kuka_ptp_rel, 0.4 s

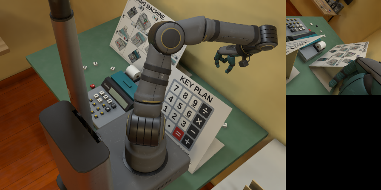R joints -45 37 -71 92 -115 -100 52, 451 56 299, 0 0 -100, -11 99 0, 16, tips 13 19 104, 13 59 105, 5 37 62. Torso joints 586. Base. Camera -298 -434 1101, 41 52 -75, 79 -61 1

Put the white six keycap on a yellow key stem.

PTP_REL {A1 8.71, A2 5.16, A3 5.04, A4 5.97, A5 -4.01, A6 0.71, A7 -20.98}
GRIP(15.8)
